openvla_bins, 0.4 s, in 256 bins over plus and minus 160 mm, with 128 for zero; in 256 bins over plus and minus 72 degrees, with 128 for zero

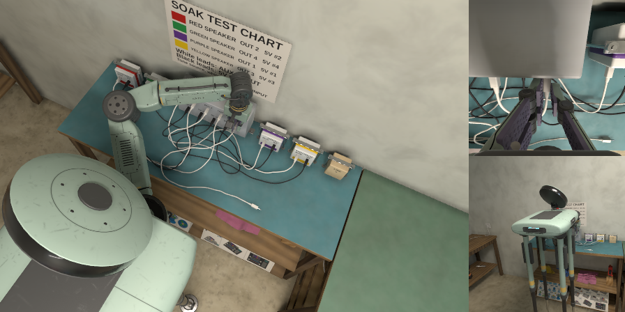R 5 -110 1284, -6 41 91, 91 40 -12, 10. Base. Camera 1225, 7 -43 -90

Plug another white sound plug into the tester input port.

128 128 128 128 128 128 0 128 128 128
